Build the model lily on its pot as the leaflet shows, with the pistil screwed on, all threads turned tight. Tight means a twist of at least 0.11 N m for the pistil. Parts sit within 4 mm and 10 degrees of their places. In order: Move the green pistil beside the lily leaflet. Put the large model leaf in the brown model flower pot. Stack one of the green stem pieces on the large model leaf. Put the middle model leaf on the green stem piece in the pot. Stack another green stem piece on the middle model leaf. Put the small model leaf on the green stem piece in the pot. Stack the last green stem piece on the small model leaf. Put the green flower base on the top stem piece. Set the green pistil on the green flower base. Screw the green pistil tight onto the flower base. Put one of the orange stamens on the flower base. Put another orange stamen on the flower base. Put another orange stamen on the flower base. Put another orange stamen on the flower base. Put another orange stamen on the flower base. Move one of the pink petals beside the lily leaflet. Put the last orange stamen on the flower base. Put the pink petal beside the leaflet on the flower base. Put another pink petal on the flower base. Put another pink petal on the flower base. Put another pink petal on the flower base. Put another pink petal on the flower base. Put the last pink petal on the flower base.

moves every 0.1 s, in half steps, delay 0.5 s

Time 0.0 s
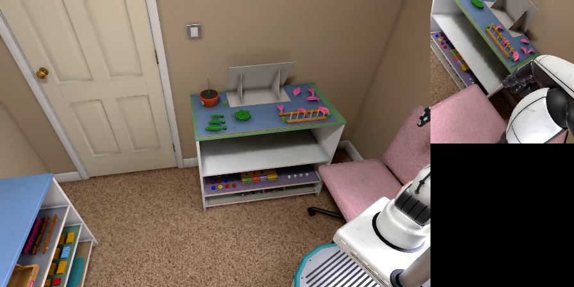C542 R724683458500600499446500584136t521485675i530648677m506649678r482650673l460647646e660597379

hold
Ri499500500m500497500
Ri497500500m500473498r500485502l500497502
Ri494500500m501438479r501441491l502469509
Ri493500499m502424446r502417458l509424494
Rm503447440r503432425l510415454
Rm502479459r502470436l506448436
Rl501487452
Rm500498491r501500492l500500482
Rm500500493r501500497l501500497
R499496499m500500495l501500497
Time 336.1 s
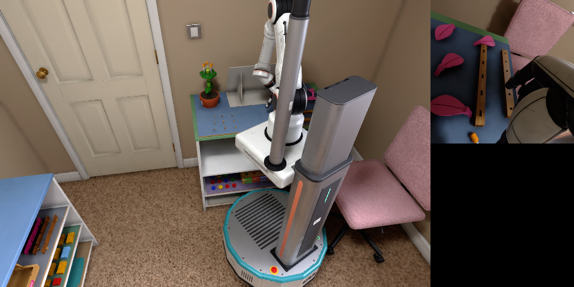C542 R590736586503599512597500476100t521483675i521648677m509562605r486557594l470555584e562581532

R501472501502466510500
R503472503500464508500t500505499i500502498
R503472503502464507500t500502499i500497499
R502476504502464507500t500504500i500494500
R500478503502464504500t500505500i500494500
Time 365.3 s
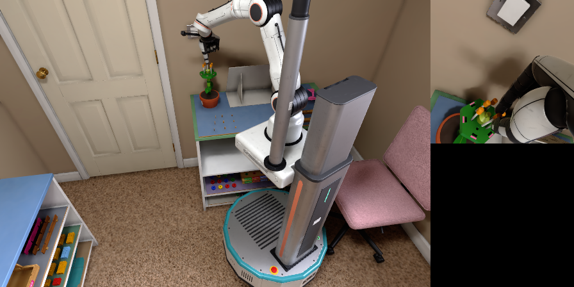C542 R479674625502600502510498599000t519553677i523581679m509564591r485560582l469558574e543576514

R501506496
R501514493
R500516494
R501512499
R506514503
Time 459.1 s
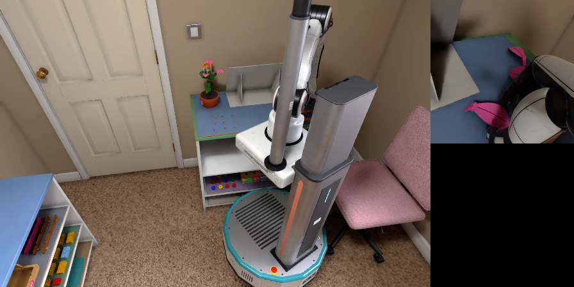C542 R620749613475594523568500573022t521536677i521597679m508562606r486557594l470555585e600593539

R499466499
hold
hold
R499500499500498500500
hold
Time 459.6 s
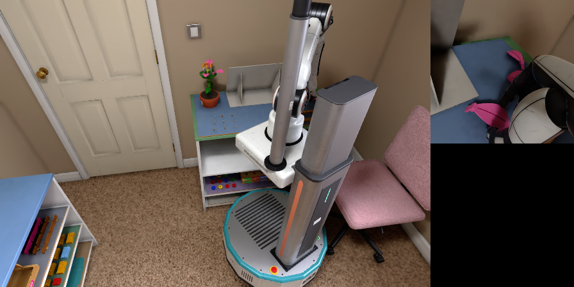C542 R620743613475594523568500573021t521537677i521597678m509562599r486558588l469557580e598588535

hold
R497460500503498497500
R492420500505496494500
R484398499505492491500
R477394501505490488500
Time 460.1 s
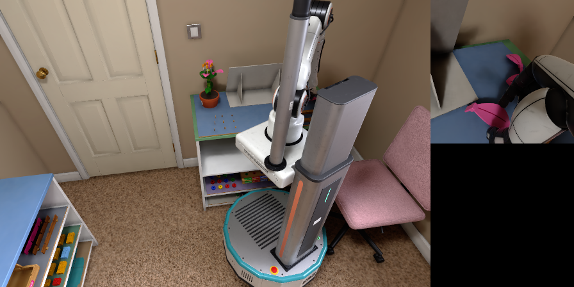C542 R620741614475594523567500574021t521537677i521597678m509562599r486558588l469557580e598587534

R468392506505488488500
R456396506505484488500
R448402510505482488500
R441406511504480487500
R430410515504478487500
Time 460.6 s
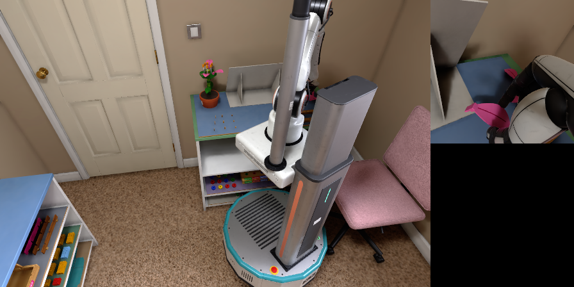C542 R618721614480594526564493577021t521537677i521597678m509562599r486558588l469557580e589576520

R421418515504478487500
R414424517502476486500
R409430517501474487500
R403438520499474489500
R396446522499474489500
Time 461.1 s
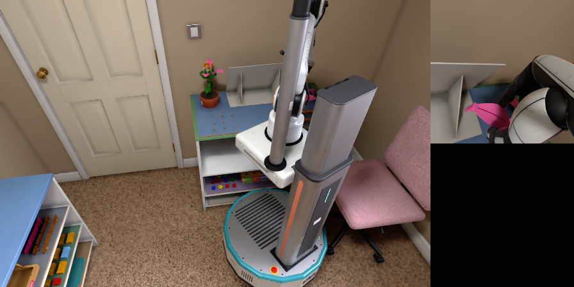C542 R605695617488595528549482585021t521537677i521597678m509562599r486558588l469557580e576567500

R394454522498472487500
R391460522497472489500
R387466524495472490500
R384472524495472490500
R385476523495472490500
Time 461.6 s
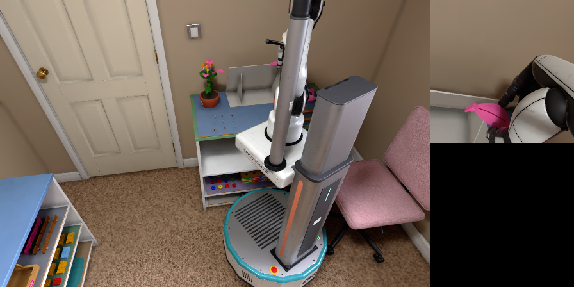C542 R582676622494596526525476594021t521537677i521597678m509562599r486558588l469557580e570565488

R384480521495472490500
R384486521494472492500
R386492521492474490500
R388496523494476489500
R384502521495476490500
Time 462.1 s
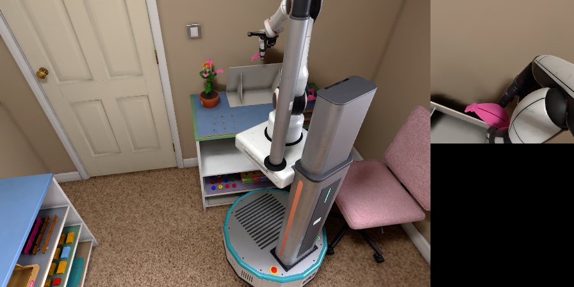C542 R557667628500598522501478598021t521537677i521597678m509562599r486558588l469557580e569565488

R389510521495478490500
R393518520495480488500
R399532519495482488500
R409542517495484488500
R438546512495488490500
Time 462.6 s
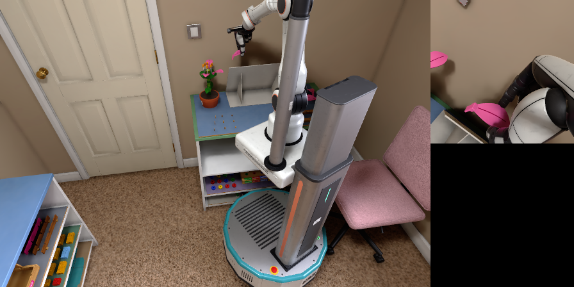C542 R524665634507598516473487595021t521537677i521597678m509562599r486558588l469557580e563567502

R471540506495494493500
R490522502
hold
hold
hold
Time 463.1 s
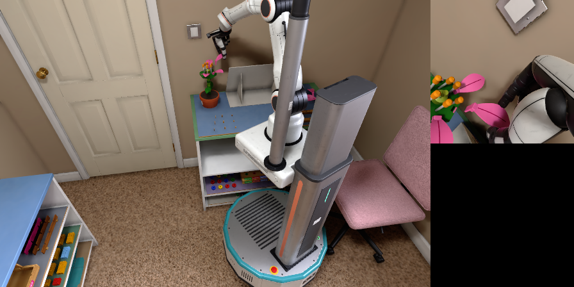C542 R499675639519598511458498591021t521537677i521597678m509562599r486558588l469557580e551574517

hold
hold
R504498498
hold
hold
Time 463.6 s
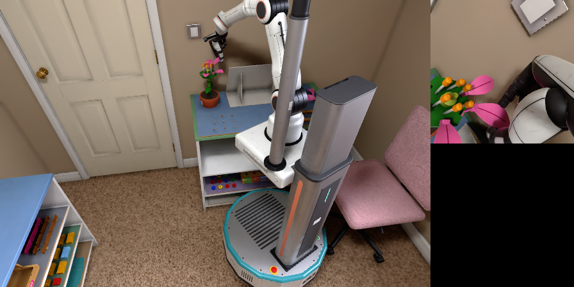C542 R498678639520597511457499590021t521537677i521597678m509562599r486558588l469557580e550576519

hold
R503508494t501506499i501494499m500500498r499500498l501500499
R502516491500500503500m500500497r499501497l501500498
R501516493m500500497l500501497
R503514497t500506499m500500498r500501498
R503514503
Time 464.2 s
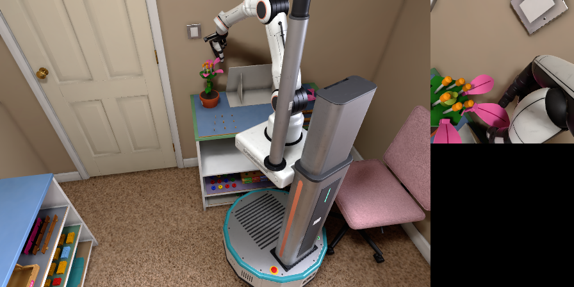C542 R498678639519598511457499590021t521537677i521597678m509562599r486558588l469557580e550575519

R505514507
R503510503
R501506499
R501502496
hold
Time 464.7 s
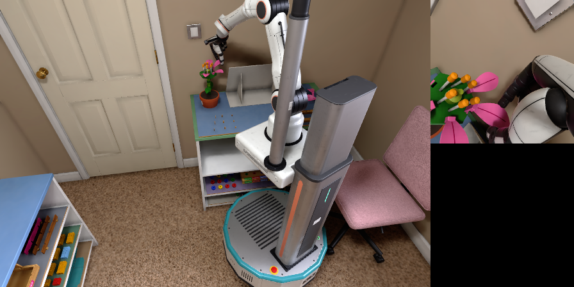C542 R498682639518598511457498590021t521537677i522597678m509562595r486559584l469558577e550576520

R501498499
hold
R501500499
R500504497
R498508496
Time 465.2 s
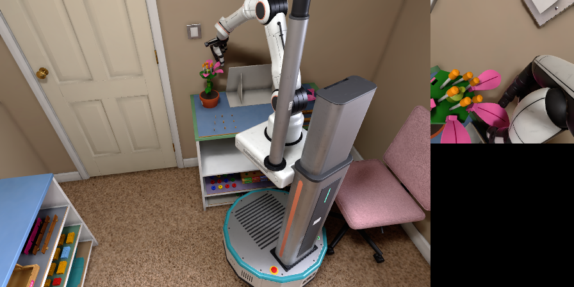C542 R498684639518598511457498590021t521537677i522597678m509562595r486559584l469558576e549576521

R498510496
R500510497t500504499i500495499m500500499r500500499
R501508499t500501500i500498500r500500499
Rt500499500i500501500m500500501r500500501
Rt501499500i501501500m500500501r500500501
Rt501498500i501502500
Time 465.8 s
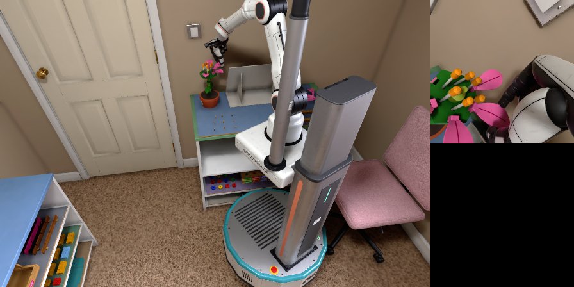C542 R498686639518598511457498590021t521537677i522597678m509562595r486559584l469558576e549577521

Rt500498500i500502500
Rt500494500i500505500m500500501r500500501l500500501
Rm500500505r500498504l500499502
Rm500500507r500497505
Rm500500507r500498504l500500502
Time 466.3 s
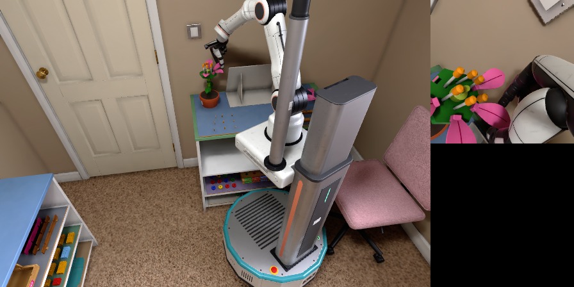C542 R498687639518598511457498590024t521535677i522599679m509562595r486559585l469558576e549577522

R501494499m500500505r500500503l500500502
R501476499r500500503l501500502
R504458493500502500500t500503500i499496500r500501504l501498505
R522452463500512500500t501505499i500495499m500500499r500501501l501499504
R545456435497520500500t500503500i499497500m500500501r500501501l501499503
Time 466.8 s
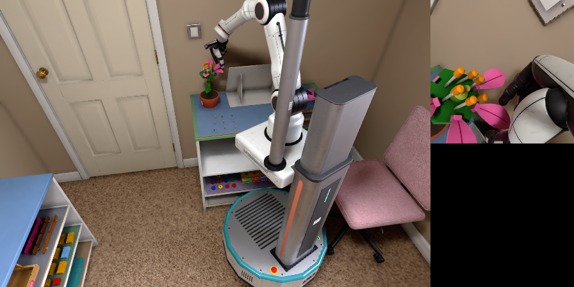C542 R498687639518598511457498590032t521530677i522604679m509562602r486556590l469557579e549577522

R572464433496526502500t500501500i500497500
R591474447496528502500t500503500i500495499m500500498r500500498l500500498
R603484464494530500500i500495500m499500500r500500501l500500501
R609488472494530500500t500504500i500495500r500500501l500500501
R614492479494530500500t500504500i500496500m500500502
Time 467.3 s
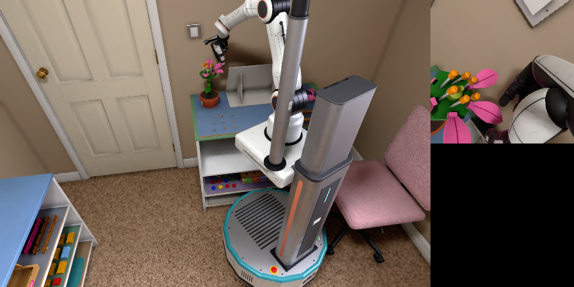C542 R503678632519598509464498593026t521533676i522600678m509562604r486557593l470556584e553572513

R612496483496532502500i500494500
R613500489496532502500t500504500i500495500
R614502493496534502500t500504500i500496500
R616506497496536502500t500504500
R613508500496534502500t499500500i500498500
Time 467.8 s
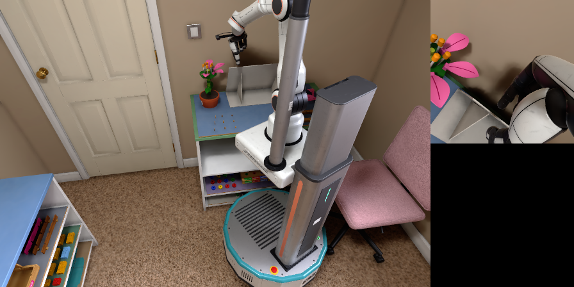C542 R530673622517599501491501600019t522537676i522594678m509561605r486557594l470555585e562567500

R616512500496534502500t500503499i500495499m500500498r500500497l500500498
R616514503499536501500t500501500i499500500m499500500r499500500l501500500
R615516504499536501500t500502500i500498499r499500500
R615518507499536501500i500503500m500500501r500500501l500500501
R612520510499536501500
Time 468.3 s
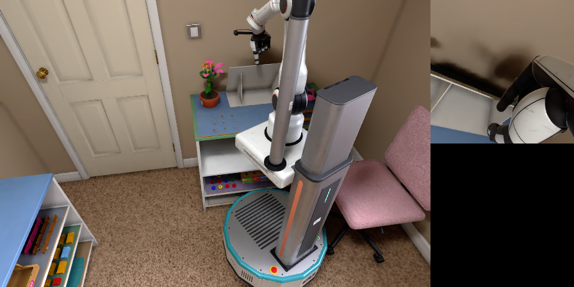C542 R560674620512599493522504597011t522542676i522589678m509562605r486557594l470555585e567566497

R614526511499536501500
R611528514501536501500
R608532514501534501500
R607536516501534501500
R607540519501536501500
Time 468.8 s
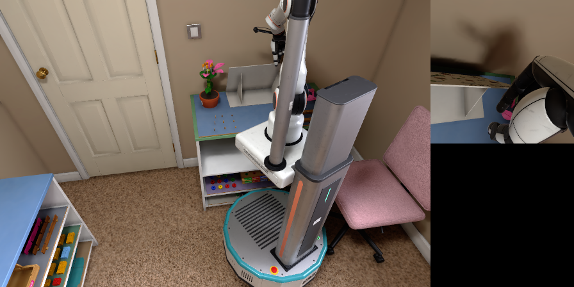C542 R590679621504599488552508585009t522544676i522588678m509562605r486557594l469555585e571568504

R603544520503534500500
R597548523503532500500
R598554526503534500500
R591560528503532500500
R585568531503530500500
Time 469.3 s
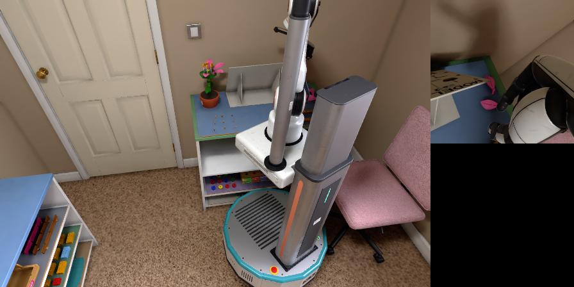C542 R619689626495599488577511563009t522544676i522588678m509562605r486557594l469555585e578573519

R578572533504530501500
R567578536504528501500
R559586540504528498500
R546592542504526498500
R533592541504522498500
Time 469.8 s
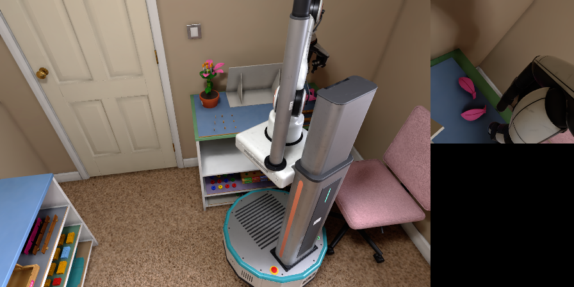C542 R644704634489599491592513537009t521544676i522588678m509562605r486557594l469555585e590587536

R520582534504518498500
R508564526504512498500
R502534515503506497500
hold
hold
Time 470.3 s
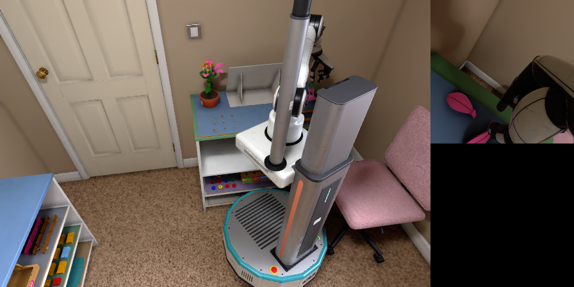C542 R657725644486599495598515516009t521544676i522588678m509562605r486557594l469555585e598605550

hold
hold
hold
R499498499
hold
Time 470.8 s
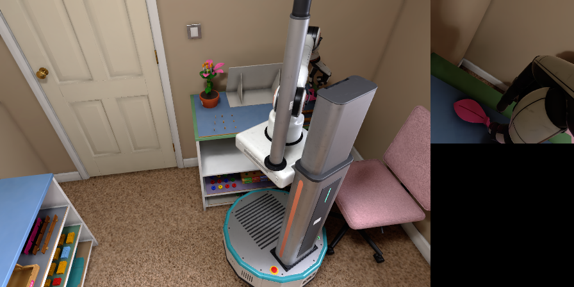C542 R659736649486599497599514509009t521544676i522588678m509562605r486557594l469555585e601619557

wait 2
R497520497501500501500
R497542494
R498550496
R500540497
R499528499
R500520497
R499508499
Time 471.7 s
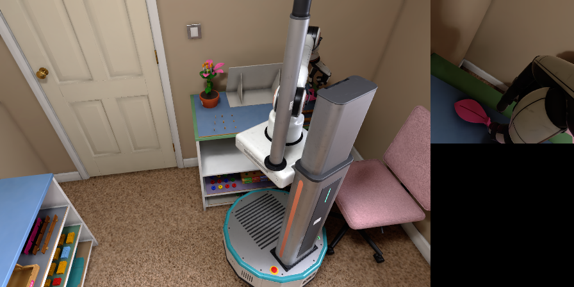C542 R659738649486599498599514509009t521544676i522588678m509562605r486557594l469555585e601620558

R500502497
hold
Rt500502500i500499500
Rt500504500i500497500
hold
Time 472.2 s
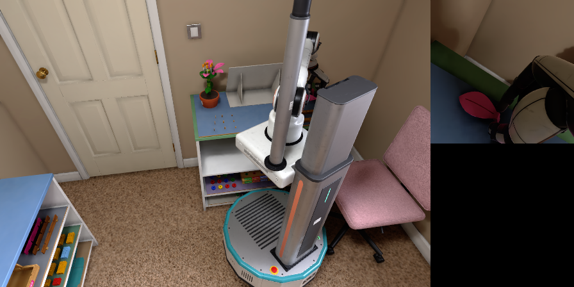C542 R658749649486599498599514509009t521544676i522588678m509562605r486557594l469555585e602626560

Rt500504500i500496500
Rt500503500i500496500
Rt500503500i500496500
Rt500503500i500499500
Rt500502499i500498499
Rt500505498i501494498m500500497r500500497l501500497
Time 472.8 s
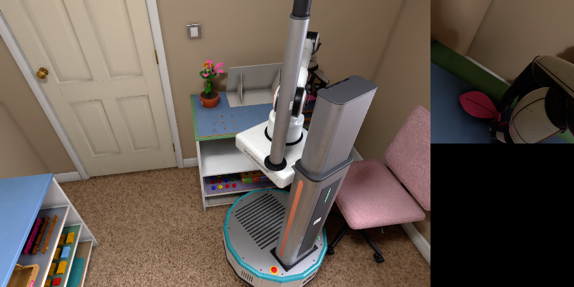C542 R658749649486599498599514509004t522548676i522586678m509562605r486557594l469555585e602626560

Rt500507497i501491497m500499495r500500496l501501496
R499496499r500500496
R499484499t501507498i501493498m500500495r500500496l501501496
R499470499m500500495r500500496
R500460497r500501496l501501497
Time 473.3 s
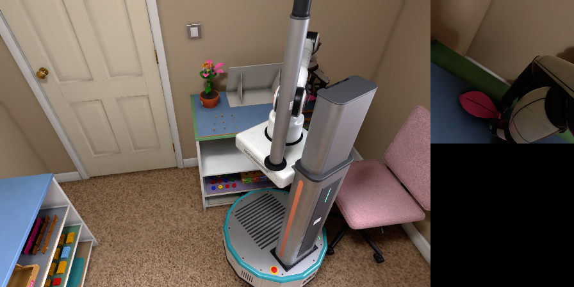C542 R658749649486599498599514509001t522550676i522583678m509562605r486557593l469555584e602626560

R500460497m500500496r500501496l500501497
R500474497m500500496r500501496l500501497
hold
Rm500500496r499501497l500501497
hold
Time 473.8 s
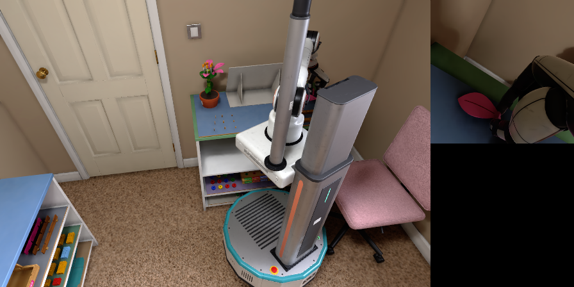C542 R658745649486599498599514509000t522551676i523582678m509562597r486557587l470557578e601623559

R496492496500502500500m500501497r499502498l500501498
R485470489500504500500
R469448480500508500500m500502498r500502499
R444442466501510499500
R421448450500512497500
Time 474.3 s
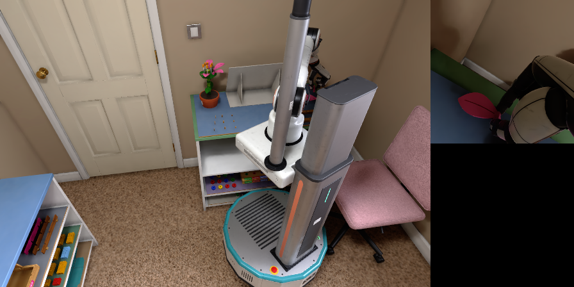C542 R658741649486599498599514509000t522551676i523582678m509562593r486558582l470558574e601621558

R409460442500514497500
R404468440499516499500
R402478438499516499500
R402482438497516497500
R401488437496516499500
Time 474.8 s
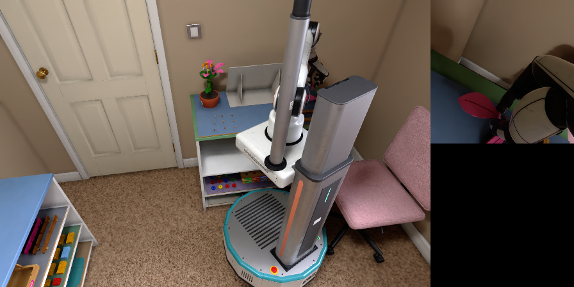C542 R650731644487599500599513502001t522551676i523582678m510564589r486560580l469559572e594606553

R401492437497518500500
R399496436499518499500
R401500437497518497500
R402504438496518499500
R401506440497516500500
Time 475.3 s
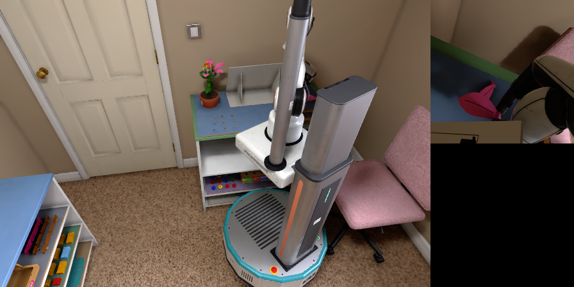C542 R624724628491600503599510488001t522551676i523582678m510564589r486560580l469559572e580591544

R401510440497516500500
R401516437497516500500
R404522440499516499500
R406528442499516499500
R412540445497514500500
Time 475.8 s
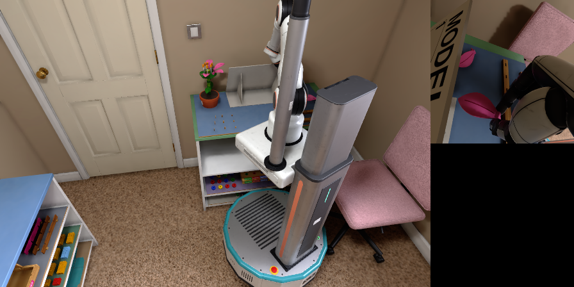C542 R598724612494600504596507471001t522551676i523582678m510564589r486560580l469559572e568585538

R421550450497512500500
R449552464496510502500
R472550480497508503500
R491550492
R497548497
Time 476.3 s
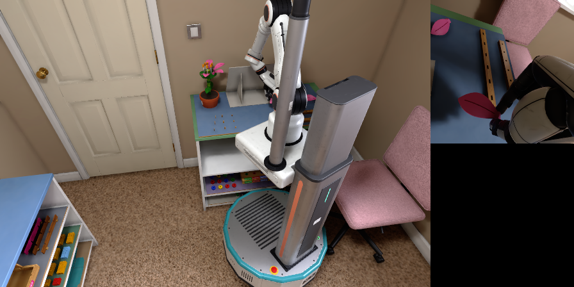C542 R572730596498600505590504457001t522551676i523582678m510564589r486560580l469559572e555586537

R501534499
R501520499
hold
R500500497
hold
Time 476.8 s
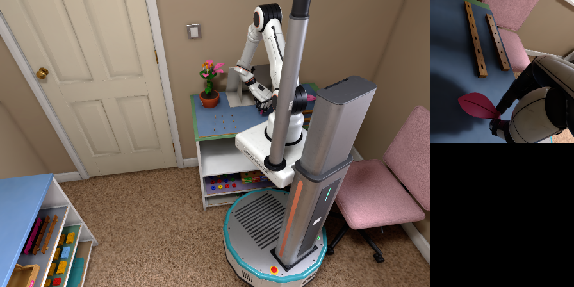C542 R562744589499600504587502451001t522551676i523582678m510564589r486560580l469559572e549594544

hold
hold
hold
R501500499
R503500497
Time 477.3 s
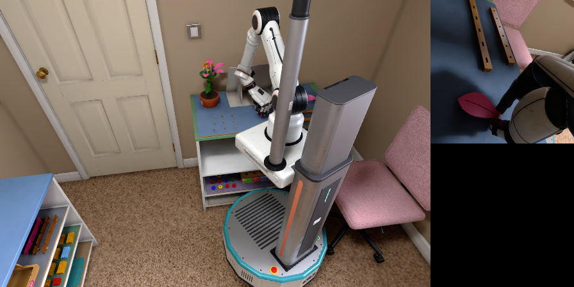C542 R562748589498600504587503451001t522551676i523582678m510564589r486560580l469559572e549595545

hold
R501498499
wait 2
Rt501503499i501496499
Rt500501500i500499500
Rt500499500i500501500
Rt500498500i500502500
Rt500498500i500502500
Rt500497500i499503500
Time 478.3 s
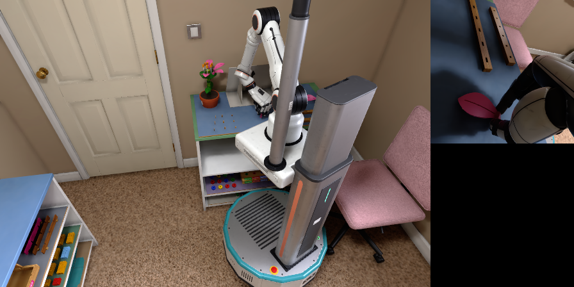C542 R563748589498600504587503451001t522551676i523582678m510564589r486560580l469559572e549595545

Ri499503500m500500503r500499502l500499502
Rt500497500i499503500m500498507l500498505
Rt500498501i500503500m500496508r500498508l501496506
Rt500498501m499500507r500498506l501498507
R501488499m499501506r500499504
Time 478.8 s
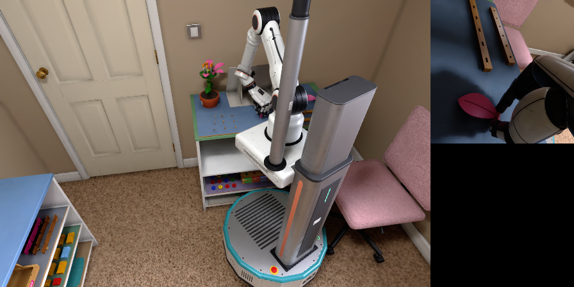C542 R563748589498600504587503451005t522548676i523585678m510564589r486560580l469559572e549595545

R501468499t500499500m499501506r500500503l500501504
R501456499501490501500m500500503r500500503l501500503
R503456500502470504500m500500503r500500503
R503462500500456506500t500494500i499505500m500500503r500500503l501499502
R503464500502448507500t500489500i499511500r500500503
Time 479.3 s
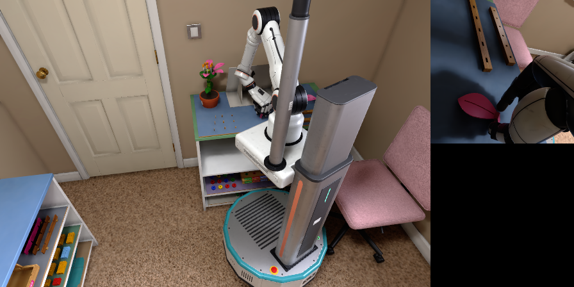C542 R563747589498600504587503451010t521544677i522589678m509562599r486558588l469556581e549595545

R506466500503444506500t500486500i499514500m500500502
R504470501503442506500r500499501
R504470504503442506500
R504470504503444506500
R504470504505442507500
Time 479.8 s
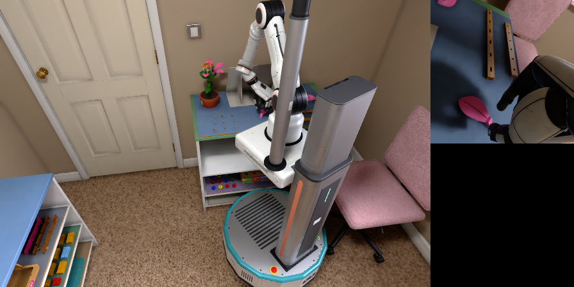C542 R563737589492600503598508480018t521538677i522594678m509562605r486558592l470555585e552584534

R506472505506444505500
R506472505506444505500
R506474508504444504500
R508474510504444501500
R506476511504444501500
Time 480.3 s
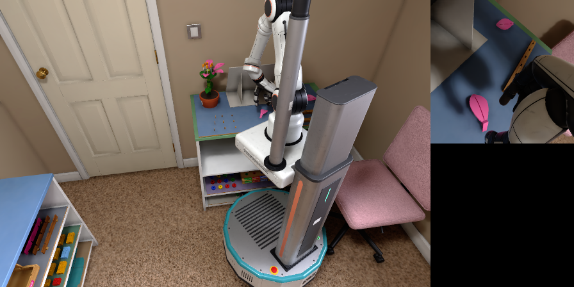C542 R563729590485599499593515534033t521529677i521604678m509562606r486557593l470555585e559574519

R506480511504444501500
R508482515504442498500
R508486518506442497500
R508492518506444497500
R507500517504444496500
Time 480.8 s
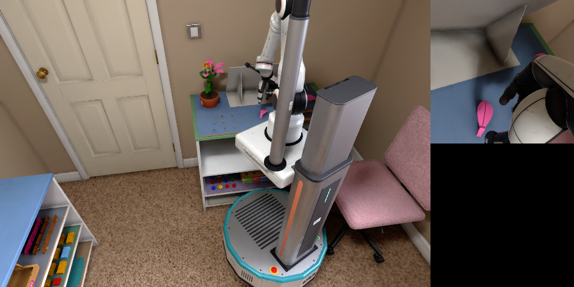C542 R564722592483598493561516578033t521529677i521604678m509562606r486557593l470555585e566569509

R507504517504444496500
R506510514507444495500
R505514512508444497500
R505518510508444497500
R505520507507444498500
